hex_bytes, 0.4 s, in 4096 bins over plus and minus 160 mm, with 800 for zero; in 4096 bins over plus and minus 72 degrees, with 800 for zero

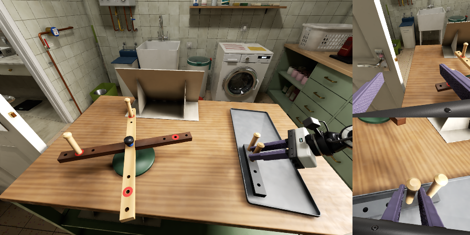R 295 439 326, -61 71 36, 51 0 86, 30. L -492 171 159, -11 42 90, 99 0 13, 128. Base. Camera 502, 0 63 78, 100 0 0

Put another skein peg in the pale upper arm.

7FF7FA8037F87FF80BFF3800800800800800800000800800800
